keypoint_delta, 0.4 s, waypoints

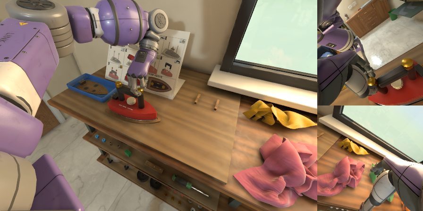R 382 240 50, 0 100 0, 65 0 76, 96, tips 15 -12 123, 21 106 124, 4 106 125, -13 107 122. L -71 310 420, 0 100 0, 41 0 91, 20, tips 15 -27 124, 24 -62 126, 6 -62 125, -10 -42 56. Base. Head 41 43. Camera 458, 0 68 73, 100 0 0

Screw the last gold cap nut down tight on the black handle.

R499500500 L499500500506500513495500486t500506500i500491500m500492500r500501505 B500500500 E500500
